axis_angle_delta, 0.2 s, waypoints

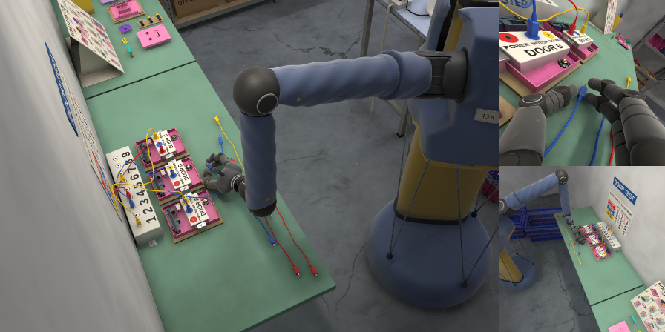R 169 -924 23, -61 -68 -40, -78 46 42, 13, tips 0 -18 176, 15 19 178, -15 16 178. Base. Camera 1211 -521 1375, -61 -15 -78, -14 99 -8

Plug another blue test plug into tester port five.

position: -0.1 0.1 -0.2; rotation: 0.94 0.06 -0.34 0.4; gripper: 0.0; thumb: 0.0 1.7 -0.6; index: 0.0 0.8 0.0; middle: 0.0 -1.5 -0.7
base: 0.0 0.0 0.0
